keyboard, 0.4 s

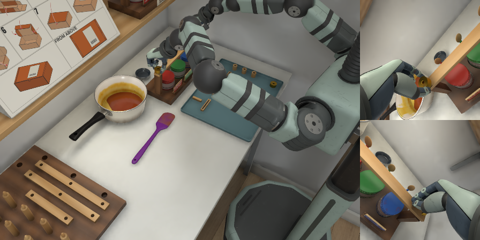R 72 824 1176, 0 100 1, -86 -1 52, 0, tips 13 37 104, 20 41 105, 6 40 104, -8 36 47. L -57 820 964, -1 100 -1, 86 0 -51, 13, tips 11 -21 105, 15 -55 106, 5 -38 57, -8 -36 51. Base. Camera 971, 3 76 65, 100 -3 0

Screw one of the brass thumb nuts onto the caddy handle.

L> x13 thumb -4 -3 0 index 3 2 0 ring 0 0 1
